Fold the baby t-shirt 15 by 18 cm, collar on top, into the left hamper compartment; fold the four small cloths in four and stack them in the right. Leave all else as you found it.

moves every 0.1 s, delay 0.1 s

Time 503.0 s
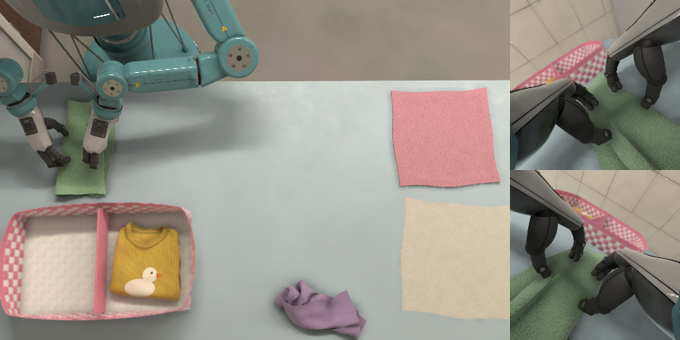C576 R377807343527596497510494401054t515512624i521581625m504581625e289754379 L397806342473596499518506598054t515488625i521419626m504418625e486766384

R500501500 L500501500
R501502500 L500502500
R501503500 L499503500
R501504500
R501504500
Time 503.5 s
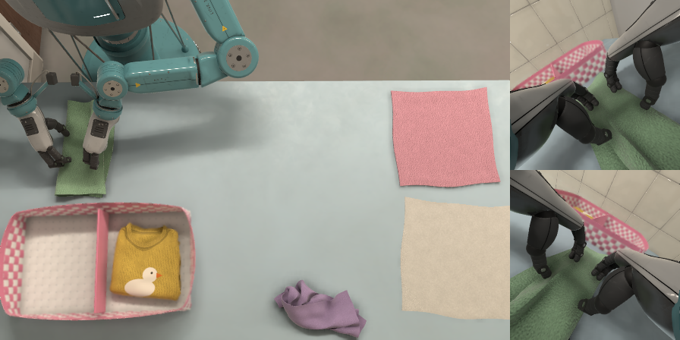C576 R378807343527596497510494401054t515512624i521581625m504581625e289754379 L397807342473596499518506598054t515488624i521419626m504419625e486767384

R501504500 L500502500
Rm500500501
Rt500501500 L500502500
Rm499501501 L500503500
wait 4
Lm501500500
hold
Rm500502500
hold
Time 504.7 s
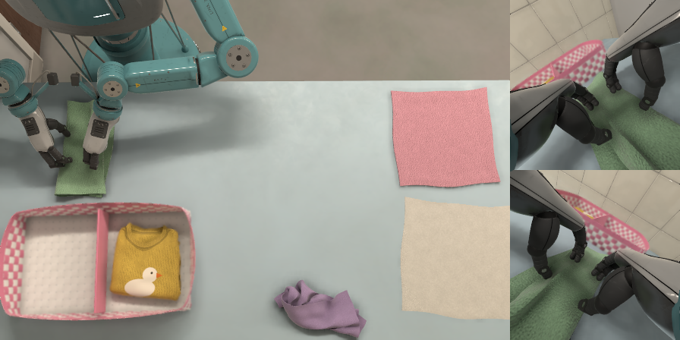C576 R378808343527596497511494401054t515512624i521581625m504581625e290754379 L397807342473596499518506598054t515488624i521419626m505419625e486767385

Rt500505500i500495500m500495500 Lt500495500i500505500m499505500
Rm500495500
Rt500505500i500495500 Li500505500
Rt500504500i500495500m500495500 Lt500496500i500506500m500505500
R499504500t499504500 Lt500496500i500506500m500505500
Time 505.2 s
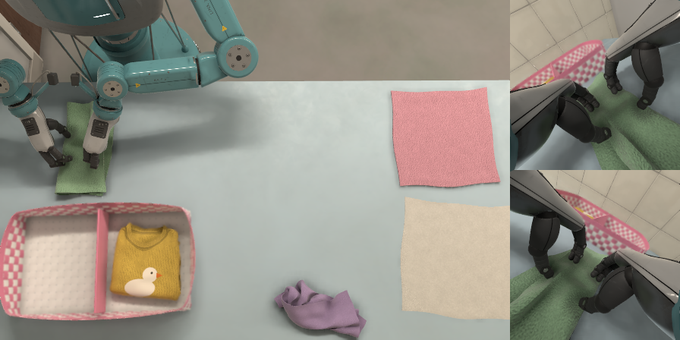C576 R378808343528596497511494401046t516516624i521576625m504577625e290754379 L397807342473596499518506598046t516485625i521424626m504423625e486767385

Rt499504500i500496500m500496500 L499503500t499496500i500506500m500505500
Rt499504500i500496500m500496500 Lt499495500i500506500m500505500
Rt499504500i500496500m500496500 Li500507500m500505500
R500504500t499504500i500496500m500496500 Lt500495500i500507500
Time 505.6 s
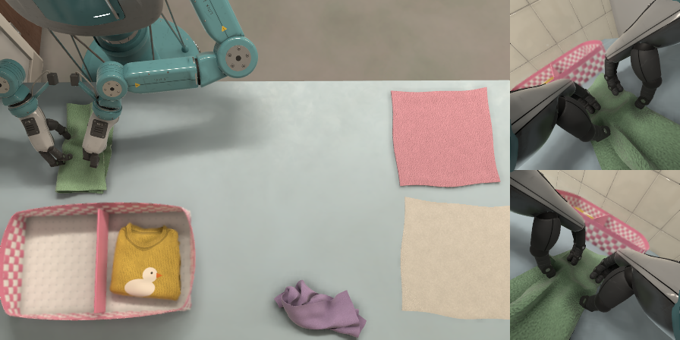C576 R378808343528596497511494401038t516519624i521571625m504573625e290754379 L396807342473596499518506598036t515481625i521432626m504429625e485767385

Rt499505500i500496500m500496501 Lt500495500i500507500m500504501
Ri500496500m500496501 Lt500494500i500507500m500504501
Rt499505500i500496500m500496500 Lt499494499i500507499m500505500
Rt499505500i500495500m500495500 Lt499494500i500508500m500506500
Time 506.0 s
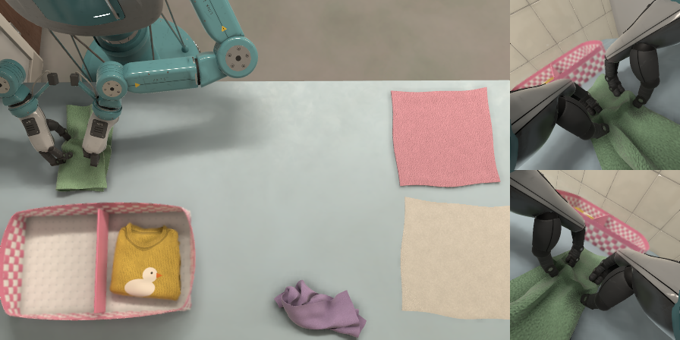C576 R378808343528596497511494401030t516522625i521567625m504569625e290755379 L396807342473596499518506598025t516476625i521440626m504433626e485767384

Rt499505500i500495500m500495500 Lt499494500i500507500m500506500
Rt499506500i500495500 Li500507499m500505500
R499505501t499506500i500495500m500495500 Lt499494500i500509498m500506500
Rt499507500i500495500m500495500 L501504500t499492499m500506499
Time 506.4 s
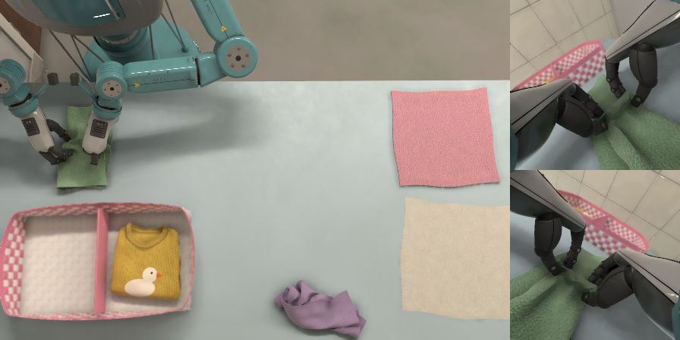C576 R378808343528596497511494401021t516527625i521561626m504564625e290755379 L396807342473596499518506598014t516472625i521447626m504439626e485767384

Rt499507499i500494499m500495500 Lt499496499m500506499
Rt499503499i500493499m500495500 L501504501501500500500t500490498i499506498m500503499
Ri500493499m500495500 Lt501478493i498513494m500506497
R498504500i500494500m499500500 Lt503467487i498520490m500510495
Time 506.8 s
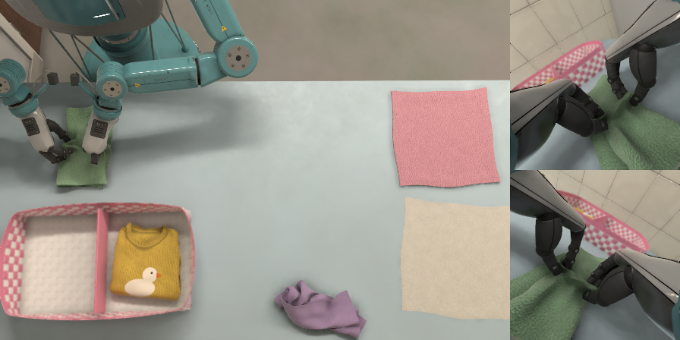C576 R378807343528596497511494401014t515529625i521556626m504560625e290755379 L396807342473596499518506598009t516470625i520449626m504442625e485767385

Ri500494500m500501500 Lt503465485i498523489m500511495
R499505501i500493499
Ri500495498 L501503499
Rt501514497i499490496m500496499 Lt503466486
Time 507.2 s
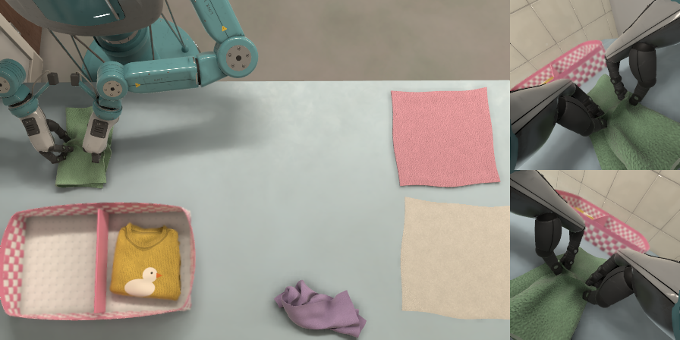C576 R378808343528596497511494401012t515529625i522552626m504560625e290755379 L396807342473596499518506598004t516468625i521450625m504448623e485767385

Rt502525491i498484492m500492497 Li497523488m501506497
Rt503534487i497480490m500489496 L500504500t503466485
Ri498480490 Lt503466485m501507497
R498505500t504532487
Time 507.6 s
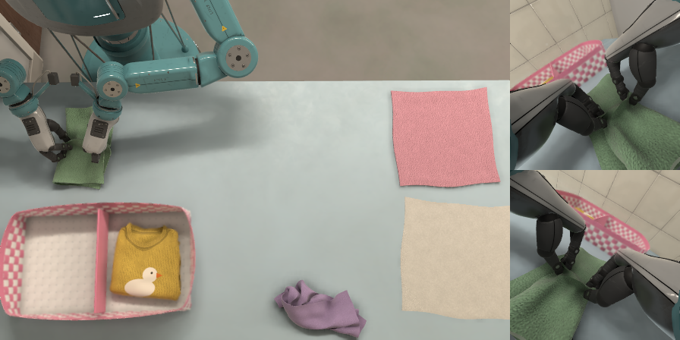C576 R379808343528596497511494401004t515533624i521550625m504554623e290755379 L396807342473596499518506598004t516468625i521450626m504448623e485767385

Rt504532486i498478489m501493497 L501503500
hold
Rm500492497
R499504499
Rt503532486 L500504499
Ri497477488
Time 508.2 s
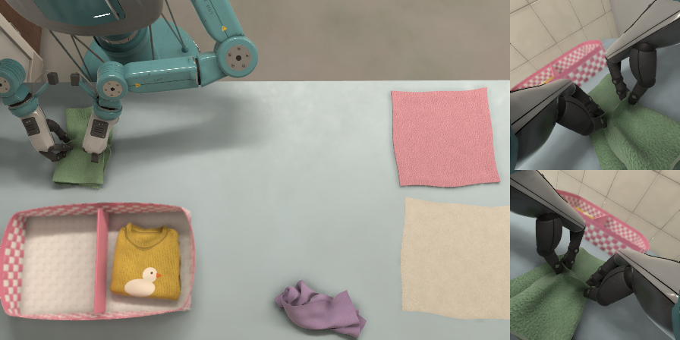C576 R378808343528596497511494401003t516533624i521550626m504553623e290755379 L396807342473596499518506598004t516468625i521450626m505448623e485767385

hold
hold
L501503500
R499504500
hold
hold
L500504500
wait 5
L501503500
hold
hold
hold
R499502500 L500501500
R499499500501501500500 L500499500500500500500
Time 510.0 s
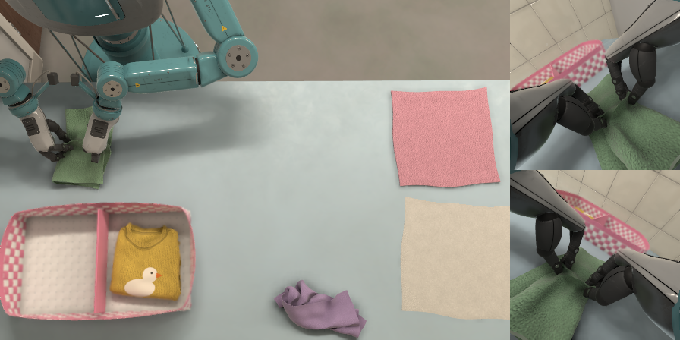C576 R378808343528596497511494401003t516534624i522550626m504553623e290755379 L396807342473596499518506598004t516468625i521450626m505448623e485767385

R498495500 L501495500500500501500
R498490500500500499500t503532486m501493497 L501490499t503466485
R499486499500500499500 L500486499500500501500
R499484499 L500484500
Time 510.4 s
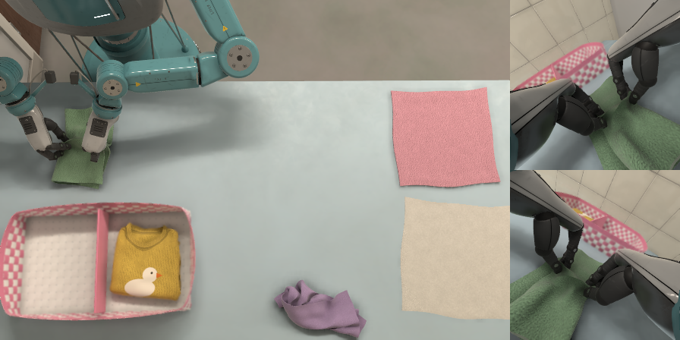C576 R378804343529596498510495401002t516534624i522550626m504553624e289754379 L396804342472596499517506598004t516467625i521450626m505448623e486766384

R499484500m501492496 L501484500500500501500
R500484501500500499500t503532486 L501484500
R499482499 L500483500
R498480499e498486495 L499481499
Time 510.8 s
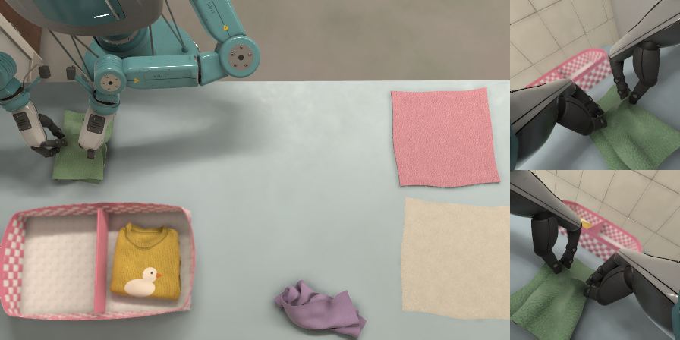C576 R378797343530596498510495401002t516534624i522550626m504553624e288751378 L397797342471596499517506598004t516467625i521450626m505448623e486764383

R498478499501499500500 L498478499500499500500
R498476498 L498476500e497488490
R498474498500499500500 L498474499500499500500e497486489
R497473499500498500500 L498473499500499500500e495487489
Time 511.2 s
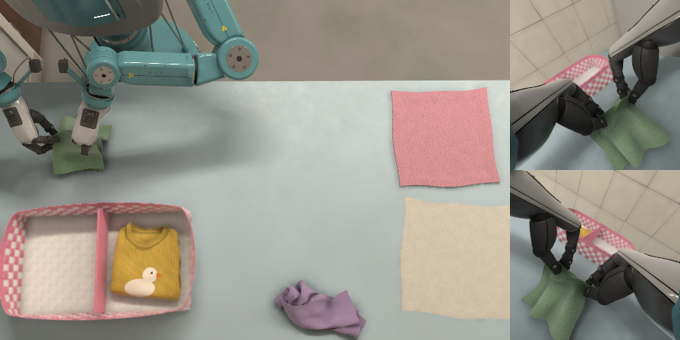C576 R377786342530595498511495401002t516534624i522550626m505553624e287743376 L396786342470596499516506599003t516467625i521450626m505448623e485759378

R497474498500498500500 L497474499501499500500e494489489
R497476498 L497475499501499500500e493489489
R498478498500499500500 L497478499500498500500e494490491
R498482498 L498482500
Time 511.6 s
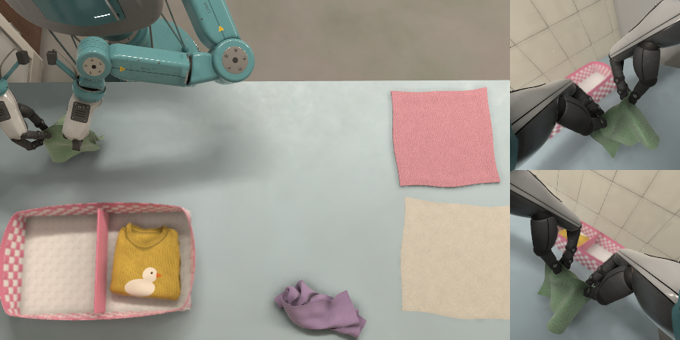C576 R376776341530595499513495401002t516534624i522550626m505553624e285737375 L394776341470595499514506599003t516467625i521450626m505448623e482754374

R498487499500499500500 L498486500
R499492499 L499491499
R500495499500499500500 L500496499
hold
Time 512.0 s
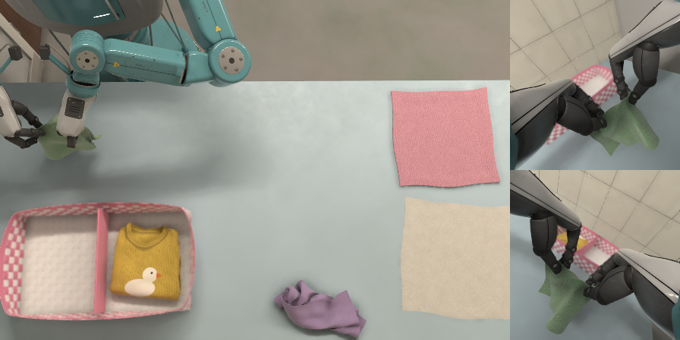C576 R375771341530595499514495401002t516534624i522550626m505553624e285735375 L394771341470596499513506599003t516467625i521450626m505448623e481752372

hold
hold
hold
hold
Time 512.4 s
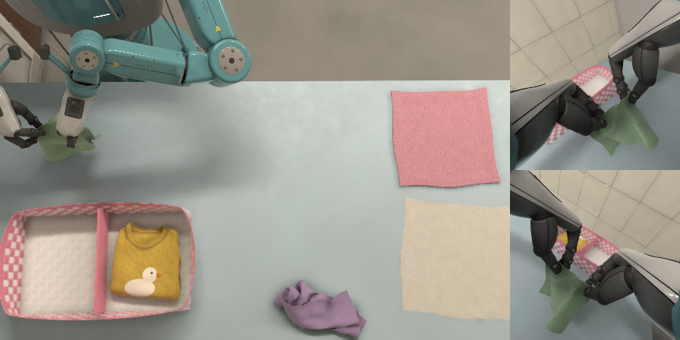C576 R375771341530595499514495401002t516534624i522550626m505553624e285735375 L394771341470596499513506599003t516467625i521450626m505448623e481752372

hold
hold
hold
hold
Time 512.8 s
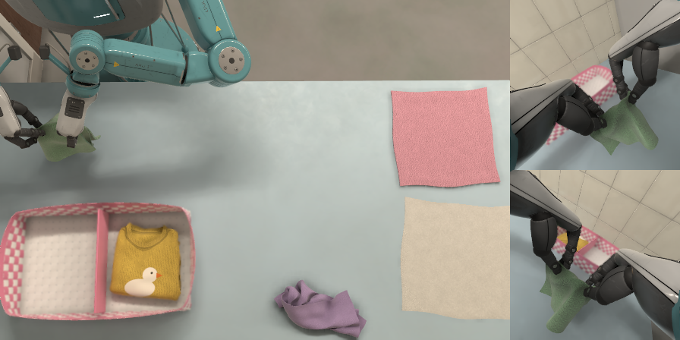C576 R375771341530595499514495401002t516534624i522550626m505553624e285735375 L394771341470595499513506599003t516467625i521450626m505448623e481752372

hold
hold
hold
hold
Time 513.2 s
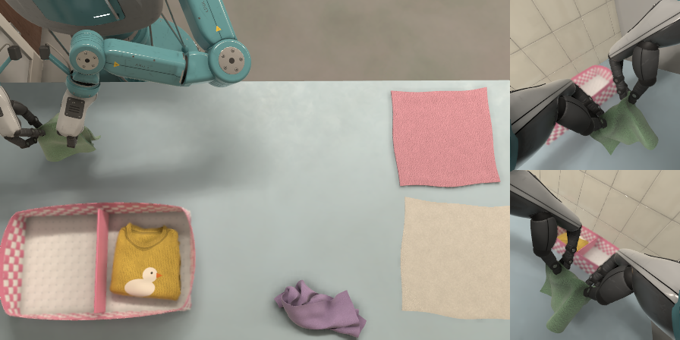C576 R375771341530595499514495401002t516534624i522550626m505553624e285735375 L394771341470596499513506599003t516467625i521450626m505448623e481752372

hold
hold
hold
B501500500
B502499500
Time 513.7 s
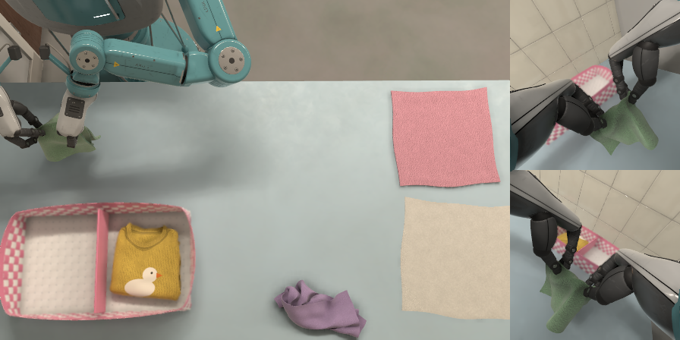C576 R375771341530595499514495401002t516534624i522550626m505553624e285735375 L394771341470596499513506599003t516467625i521450626m505448623e481752372

B504499500
B505499500
B505498500
B506498500
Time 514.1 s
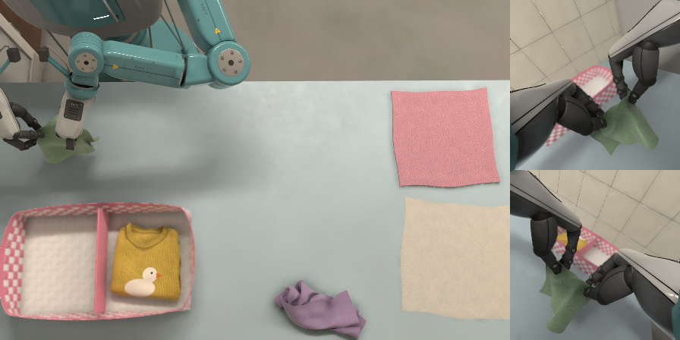C576 R375771339530595499514495401002t516534624i522550626m505553624e284735374 L394771340470596499513506599003t516467625i521450626m505448623e480752371

B507498500
B508497500
B509497500
B510497500
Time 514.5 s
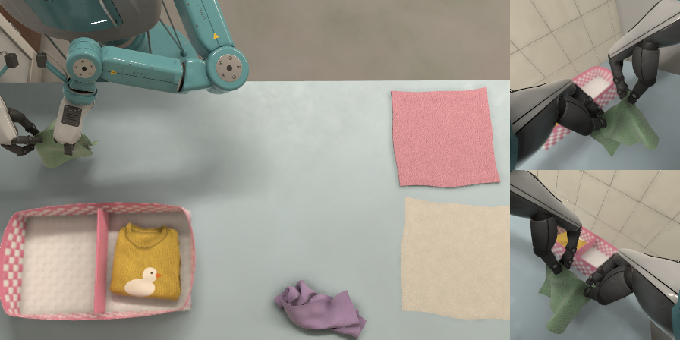C576 R374771336530595499514495401002t516534624i522550626m505553624e283735371 L393771337470595499513506599003t516467625i521450626m505448623e479752368

B510497500
B509497500
B509497500
B509497499
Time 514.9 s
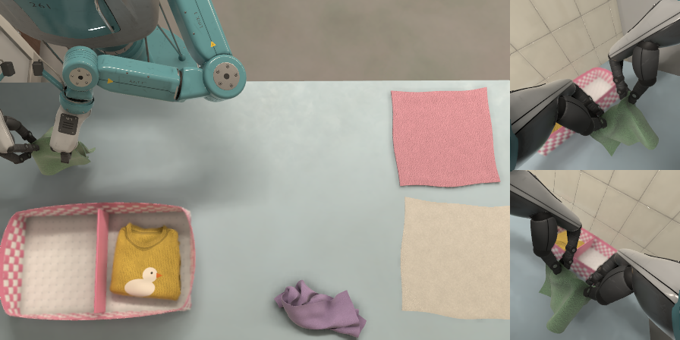C576 R372771331530595499514495401002t516534624i522550626m505553624e281735365 L391771332470596499513506599003t516467625i521450626m505448623e478752362

B509498499
B509498500
B508498500
B507498500
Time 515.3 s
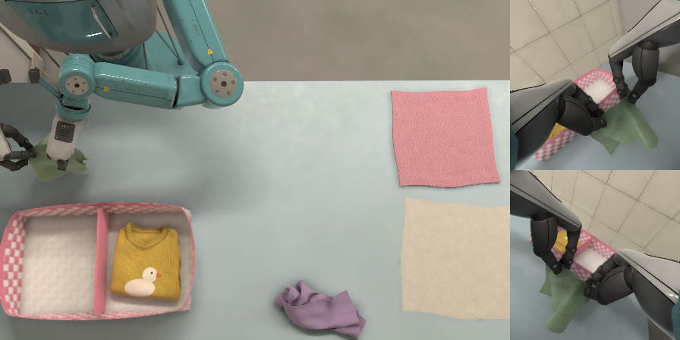C576 R371771327530595499514495401002t516534624i522550626m505553624e280735361 L390771328470595499514506599003t516467625i521450626m505448623e476752358

B506498500
B505498500
B504498500
B503499500
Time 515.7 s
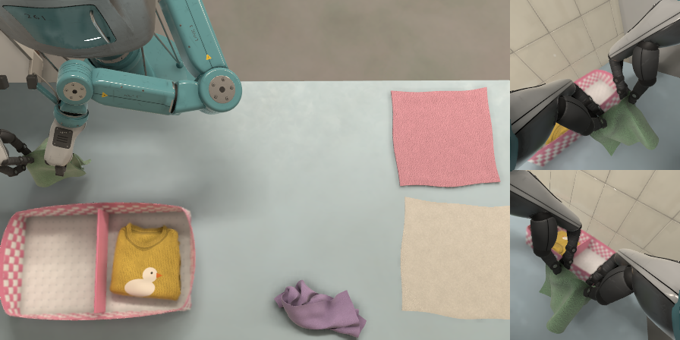C576 R370771325530595499514495401002t516534624i522550626m505553624e280735360 L389771325470596499514506599003t516467625i521450626m505448623e476752356

hold
hold
hold
hold
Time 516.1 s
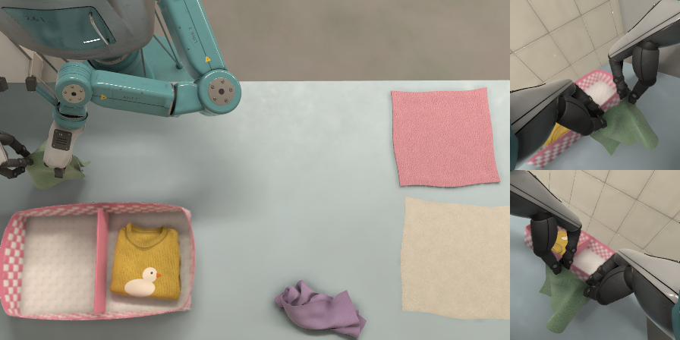C576 R370771324530595499514495401002t516534624i522550626m505553624e280735359 L389771325470595499514506599003t516467625i521450626m505448623e476752356

hold
hold
hold
hold
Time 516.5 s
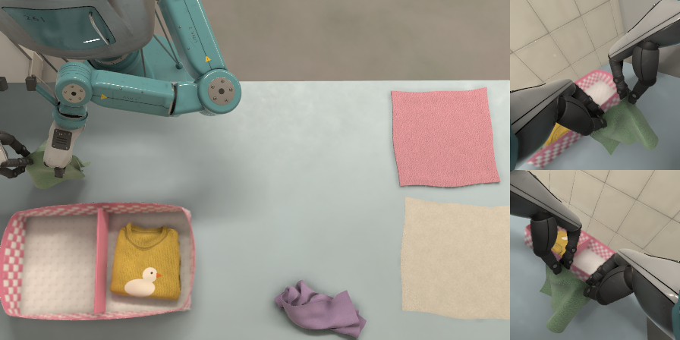C576 R370771324530595499514495401002t516534624i522550626m505553624e280735359 L389771325470596499514506599003t516467625i521450626m505448623e476752356

hold
hold
hold
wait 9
R501500495501500500500 L500500495501500500500
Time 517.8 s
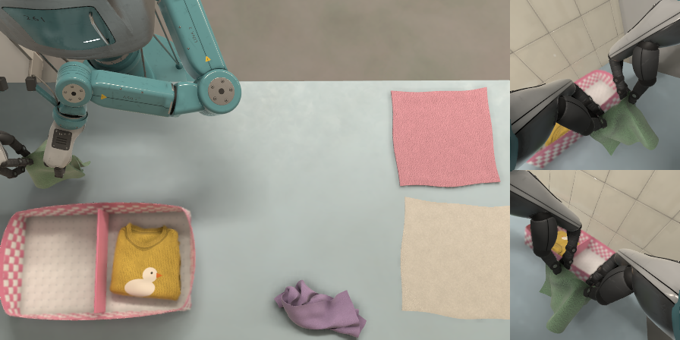C576 R370771324530595499514495401002t516534624i522550626m505553624e280735359 L389771325470596499514506599003t516467625i521450626m505448623e476752356

R501501489503500500500 L501501489503500500500
R502502481505499500500 L502502481506500500500
R502502476507499500500 L502503476507500500500
R502503474507500500500 L502503474507500500500
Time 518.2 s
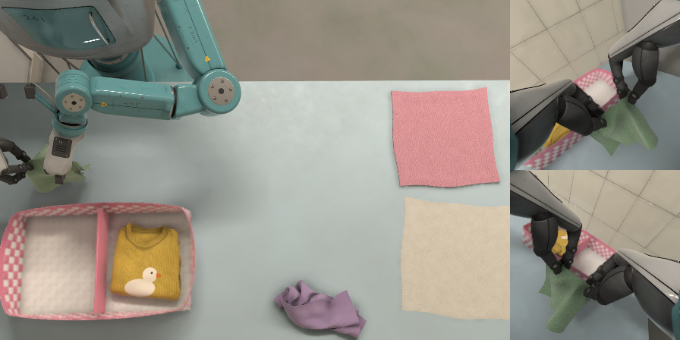C576 R371772319530595505515500401002t516534624i522550626m505553624e282734357 L389772319471595505514499599003t516467625i521450626m505448623e475751355

R503504475507500500500 L502503475507499500500
R502504478506500500500 L503504478507499500500
R502505481506500500500 L502505481506500501500
R502506483505500500500 L501506482505500501500
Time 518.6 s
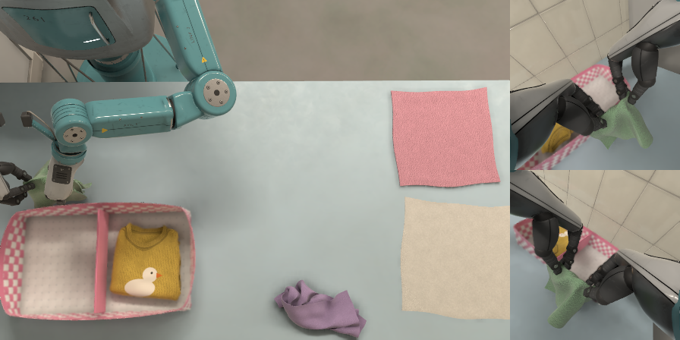C576 R372774309529594515515511402002t516534624i522550626m505553624e287734354 L390774309471594515513489599003t516468625i521450626m505448623e472750353

R501507484505500500500 L502507483504500500500
R501508484504500499500e509499495 L502508484504500500500
R501508483503500500500 L501508484503500500500
R501507481502500500500 L501508482502500500500
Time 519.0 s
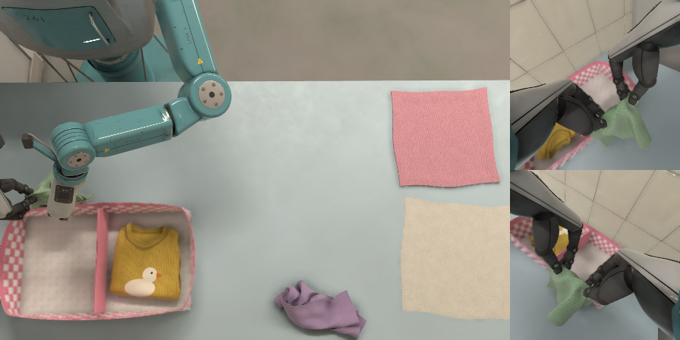C576 R372777302530593521515518403002t516534624i522550626m505552623e291734351 L391777302470593521513482598003t516468625i521450626m505448623e469749352

R500508481502500500500 L500508481502500500500
R500508481 L500508480
R500509481 L501509481
R500511483 L501510484500500500500
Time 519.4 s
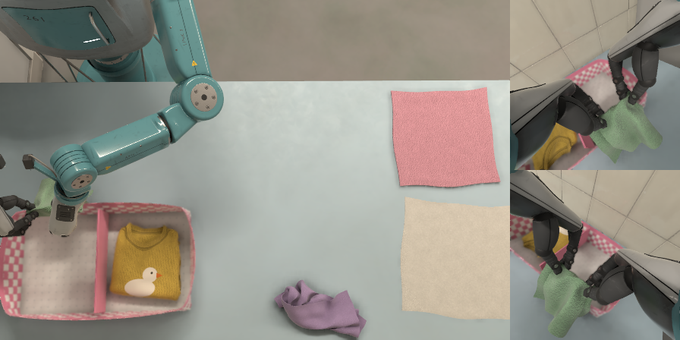C576 R372780294530593524515520403002t516534624i522550626m505552623e296735349 L391780294470593523513480597003t516468625i521450626m505448623e465749350

R500512485 L500512486
R500514488500500500500 L500514487
R500515489 L500515489
R500514491 L500515491
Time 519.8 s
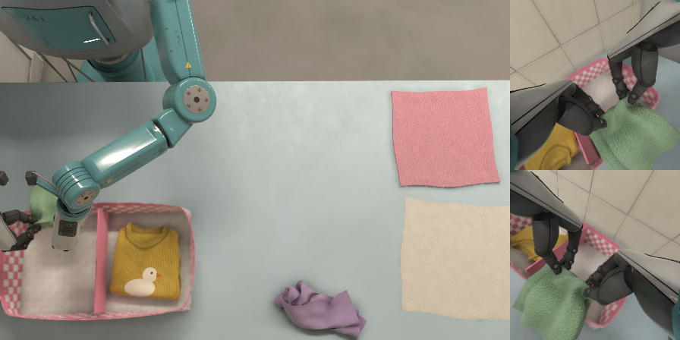C576 R372785289529592524515520403002t516534624i522550626m505552623e299737349 L391785289470592524514480597003t516468625i521450626m505448623e462749350

R500514492 L500514492
R500513493 L500513493
R500513493 L501513493e496500499
R500513491 L500513491
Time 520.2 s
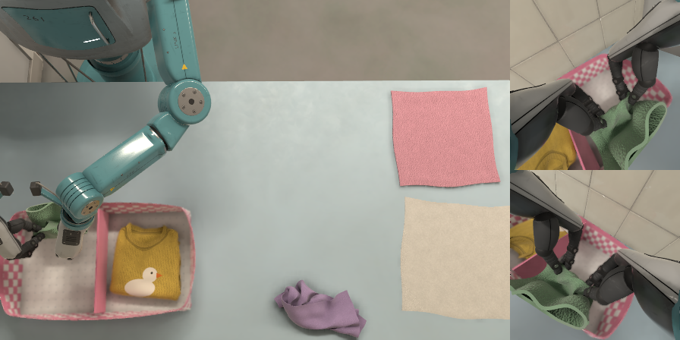C576 R372792285529592524515520403002t516534624i522550626m505552623e302741348 L391792285470593523513480597003t516468625i521450626m505448623e459751350

R500513489499501500500 L500512489
R500512488 L500512488499500500500
R500510487498500500500 L500510487498500500500
R501509487498500500500 L501509488498500500500
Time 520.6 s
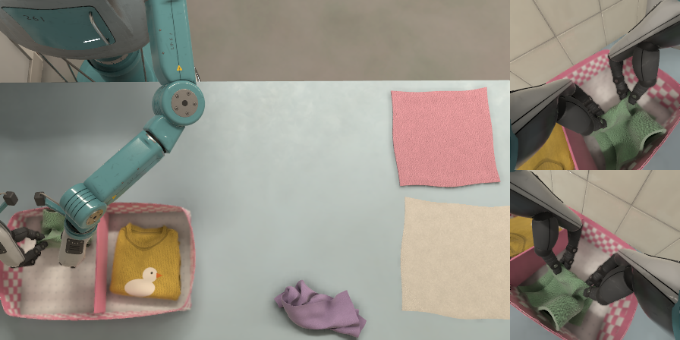C576 R372797280530593523514520403002t516534624i522550626m505552623e307743347 L391797280470593523513481597003t516468625i521450626m505448623e455751349

R500508488497500500500 L501507488497500500500
R500507488497500500500 L500507488497500500500
R500505488496500500500 L500506488497499500500
R500504488496500500500 L500505488496499500500
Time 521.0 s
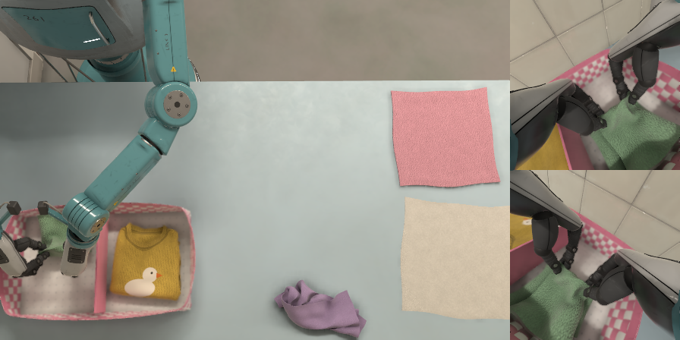C576 R373800274530594520515516402002t516534624i522550626m505552624e311744347 L391800275470593519513484598003t516468625i521450626m505448623e451751349

R500504488496500500500 L501504488496500500500
R500504487496500500500 L500504488496500500500
R500504486495500500500 L500503487495500499500
R500503486495500500500 L500503486494499499500
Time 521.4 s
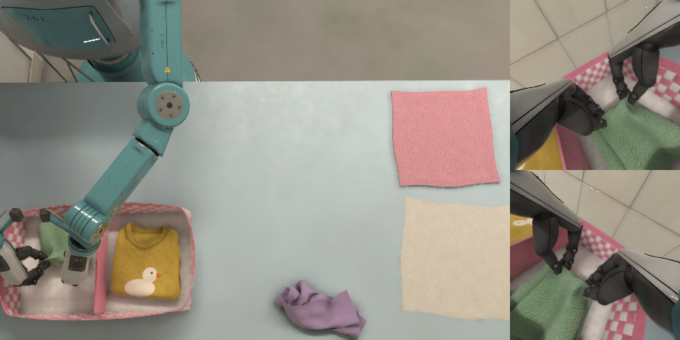C576 R372802269530594514515510402002t516534624i522550626m505553624e315745346 L391802269470594514513490599003t516467625i521450626m505448623e447750348

R500503486495500500500 L500503486494499500500
R500503486495499500500 L500503486495499500500
R501503487495499500500 L500502488496499500500
R500502490496500500500 L500501491496499500500
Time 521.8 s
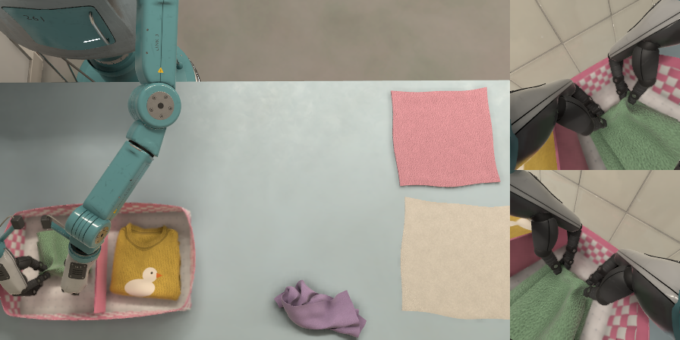C576 R373803263529595508516504401002t516535624i522550626m505553624e319746346 L391803264470595507512496599003t516467625i521450626m505448623e443749348

R500501494497500500500 L500501494497500500500
R500501497
hold
hold
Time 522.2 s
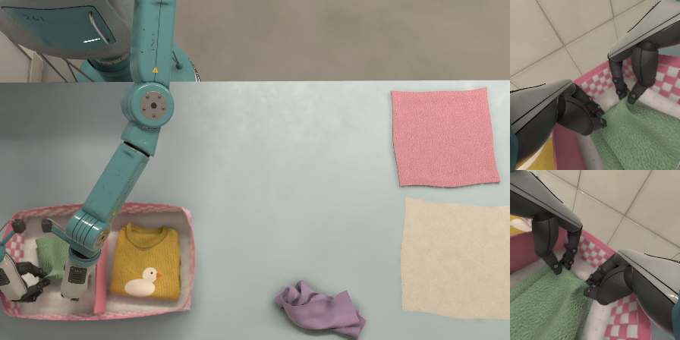C576 R373803260529595505516500401002t516535624i522551626m505553624e322746346 L391803261470595503512500599003t516467625i521449626m505448624e441749348

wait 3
R500501500
hold
hold
Rt502528488i497480490m500495497 L500500499t502470487i497520490m500505497
Rt500511496i499500499m500505500 Lt501487495i499503497m500494500
R500501499t499491500i499515501m500513501 L500500498t499506499i500484500m500487501
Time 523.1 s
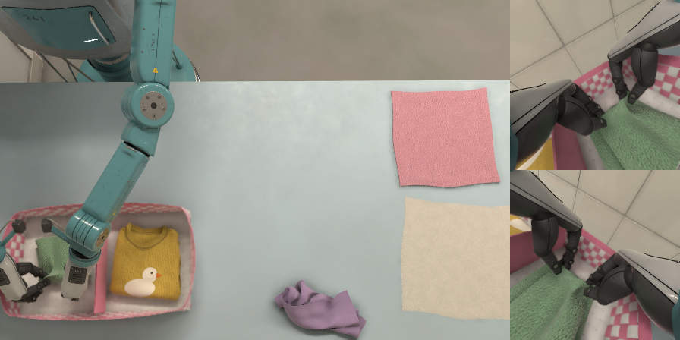C576 R373804260529595505516500401002t516535624i522551626m504553624e322746346 L391803261470595503512500599004t516467625i522449626m505447624e441748348

R500500498t499483500i500521499m500518501 Lt499514500i499479500m500484501
Rt499481500i499521498m500518500 L500500499t499517501i499479499m499482502
Rt499484500i500513499m500511501 L500500499i499487499m499489501
R500498500t500495500i500504500m500504500 L499499499t500504500i500496499m500495500
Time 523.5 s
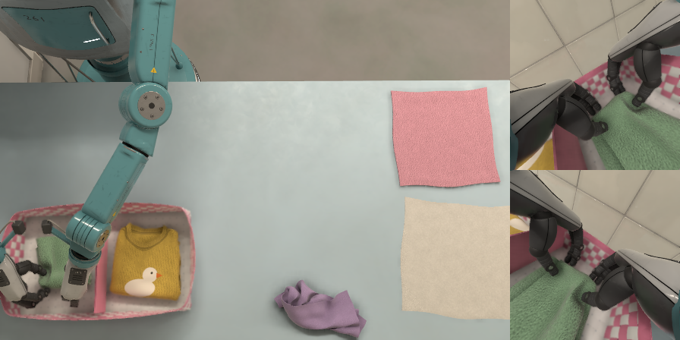C576 R373804260529595505516500401038t515520624i521573625m504573625e323746346 L391803260470595503512500599037t515479624i521427625m504428625e440748348

R500497500499499500500t500501500 L500497500499500500500
R500495500m500499500 L500495500
R500494500 L501494500
R500492500499500500500 L500492500499500500500
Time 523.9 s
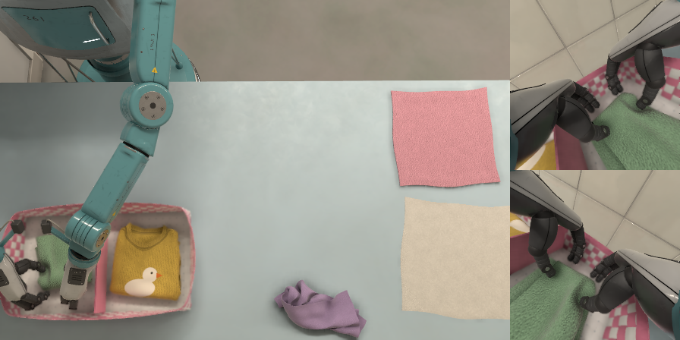C576 R373802260529596504517499401041t515518624i521575625m504575625e321745346 L391802260470595502512501599041t515481624i521425625m504426625e441748347

R500491500e492494499 L500491501
R499488502499500500500 L501489502499500499500
R498485503498501501500 L502485502498500499500
R497481505498501502500 L503481504498500498500
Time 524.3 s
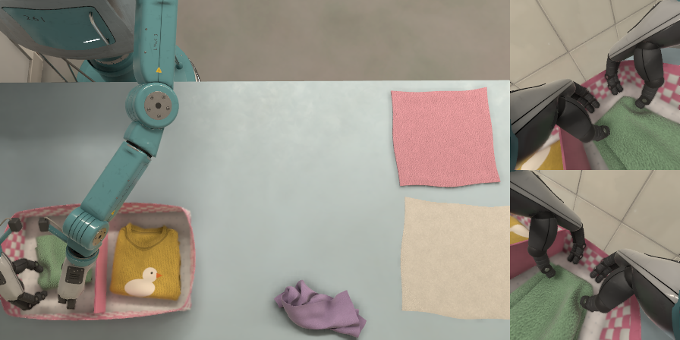C576 R372798260529596503517498401041t515519624i521575625m504575625e318743345 L391798260471596501512502599041t515481624i521425625m504426625e444748347

R496478506498501503500 L503478506498500497500
R496477506499501503500 L504477506499501497500e516491498
R496479506499501503500 L504479506499501497500
R497483505499500502500 L503484505499501497500
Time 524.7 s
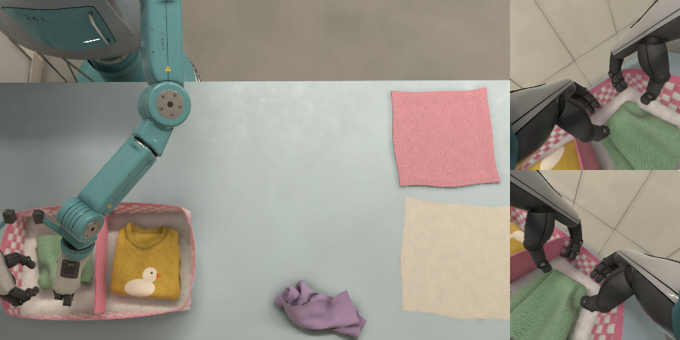C576 R371790262525597499515495401041t515519624i521575625m504575625e311739345 L393789262474597498512505599041t515481624i521425625m504426625e451746347

R497489504499500501500 L502489503
L501494501
hold
R500500500
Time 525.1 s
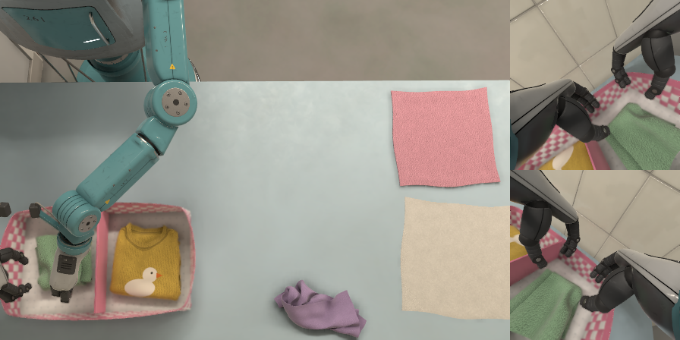C576 R370785264524597498515494401041t515519624i521575625m504575625e308737345 L394784264477597497513506599041t515481624i521425625m504426625e454744346

hold
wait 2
R500497501500499501500t500498501i500502500m500502500 L501498503500501499500t500502500i500498500m500498500
R500494502500498501500 L502495506500502499500
R500490504501497502500t500498500 L503490511500503499500m500498500
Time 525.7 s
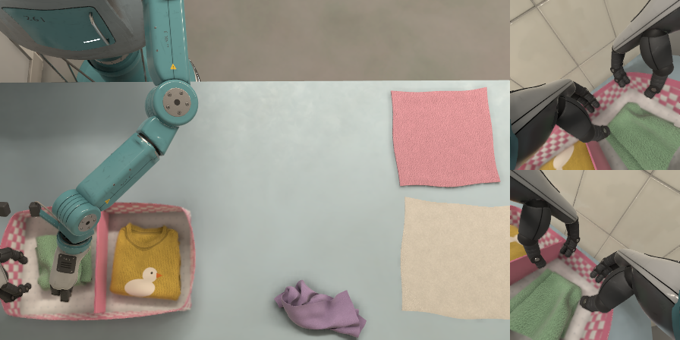C576 R370784264523597498516494401043t515518624i521575625m504576625e308737345 L394784264478597498514506599042t515482624i521424625m504425625e454744346

R500487505501495502500 L504487515500505498500
R499485506500494503500 L505486518501507498500
R499486507500493503500 L505487520501508498500
R499489507501492502500 L505489520501508497500
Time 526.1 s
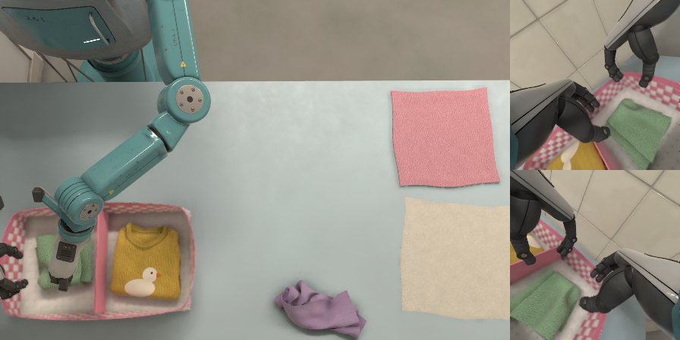C576 R369778267519598500525496403045t515517624i521576625m504577625e306733345 L396778272480598500524505597045t515483624i521423625m504423625e462744348

R500492507501492502500e496492500 L505492520501508497500
R501496507500492502500 L505496520500508498500
R503499508500491502500 L505500521500509499500
R506500509500490502500 L505502523500510499500
